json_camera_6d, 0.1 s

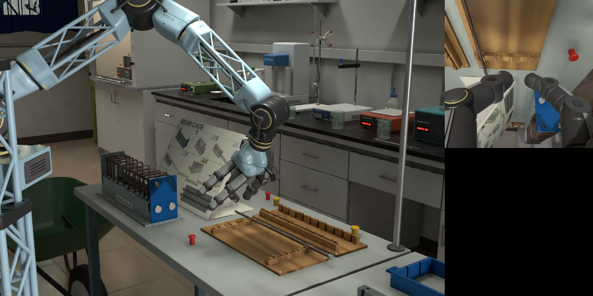R 56 133 1578, -24 80 55, -83 13 -54, 15, tips 0 -20 176, 30 124 157, 0 18 178, -30 124 157. Base. Camera 621, 0 -97 -23
{"arm": {"position": [0.056, 0.133, 1.578], "rotation": [0.505, 0.590, -0.630, -0.829, 0.128, -0.545], "gripper": 0.015, "thumb": [0.000, -0.020, 0.176], "index": [0.030, 0.124, 0.157], "middle": [0.000, 0.018, 0.178], "ring": [-0.030, 0.124, 0.157]}, "base": [0.000, 0.000, 0.000]}

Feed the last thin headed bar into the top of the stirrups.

{"arm": {"position": [0.109, 0.140, 1.565], "rotation": [0.501, 0.582, -0.641, -0.834, 0.127, -0.537], "gripper": 0.015, "thumb": [0.000, -0.021, 0.176], "index": [0.030, 0.124, 0.157], "middle": [0.000, 0.018, 0.178], "ring": [-0.030, 0.125, 0.157]}, "base": [0.000, 0.000, 0.000]}
